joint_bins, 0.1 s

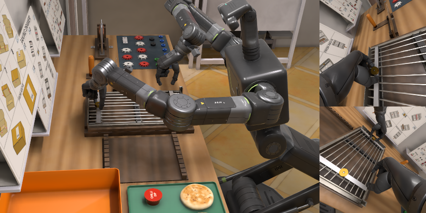R joints 137 37 -91 136 84 -87 96, 396 -80 923, 0 0 -100, 100 8 0, 22, tips 15 21 124, 15 72 125, 7 43 74, -10 40 66, -22 39 60. L joints 109 15 -80 56 103 -68 -26, 671 6 883, 0 1 -100, -41 91 1, 21, tips 15 -22 124, 15 -72 126, 7 -44 74, -10 -41 66, -21 -39 59. Torso joints 131. Base. Camera 639 1454 1803, -12 -83 -54, -99 11 5

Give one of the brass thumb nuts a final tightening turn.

125 150 130 126 131 136 92 58 128 128 128 128 128 128 128 128 128 128 128 128 128 128 128 134 130 118 142 108 133 177 55 128 128 128 128 128 128 128 128 128 128 128 128 128 128 128 128 128 128 128
